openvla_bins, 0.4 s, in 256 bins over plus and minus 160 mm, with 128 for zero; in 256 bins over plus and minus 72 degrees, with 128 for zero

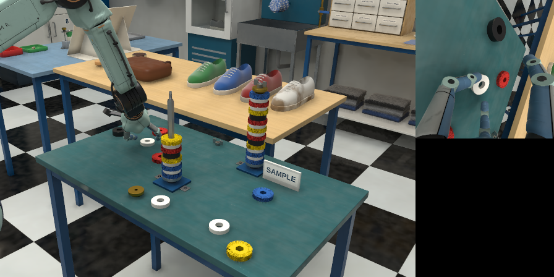R -237 -17 1415, -6 41 91, 66 -67 35, 94, tips 0 -15 147, 71 41 147, -59 34 147. Base. Camera 612, 2 -91 -41

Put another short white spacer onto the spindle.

128 128 136 128 128 128 168 128 128 128 128 128 128 128 128 128 128 128 128
